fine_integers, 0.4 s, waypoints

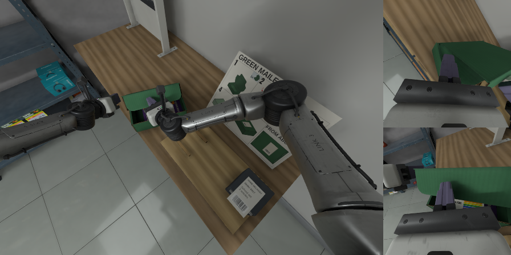R 622 26 180, 91 34 -23, 34 -94 -8, 0. L 709 165 153, 73 -46 -51, -36 -89 29, 0. Base. Head -17 62. Camera 222 -19 660, 45 -14 -88, -30 -96 0
62153,2551,17991,-22479,-3191,-17535,0,70880,16508,15345,23918,-2692,12387,0,0,0,0,-3010,10796

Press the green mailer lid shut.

62211,2573,17975,-22472,-3193,-17535,30,76594,13681,15726,23119,-3196,9108,16,10,-6,1,-2999,10793
